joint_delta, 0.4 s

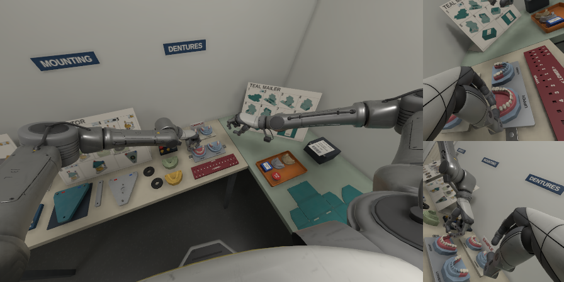R joints 61 78 -85 117 115 6 -35, 621 -233 1020, 33 40 -85, 54 66 52, 6, tips 17 35 123, 19 66 124, 7 47 80, -10 44 71. L joints 73 33 -96 88 75 -24 18, 649 -32 890, -12 -8 -99, -49 87 -1, 0, tips 18 -39 122, 19 -62 124, 7 -47 75, -11 -44 66. Torso joints 831. Base. Head -12 48. Camera 133 -19 1527, 65 -14 -75, -21 -98 0

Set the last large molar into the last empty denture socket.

R502501499501502500500499t499499500i500500500m500500500r500500500 L501500497502496502506501t499497499i500501499m500500500r500500500 T499 B500500500
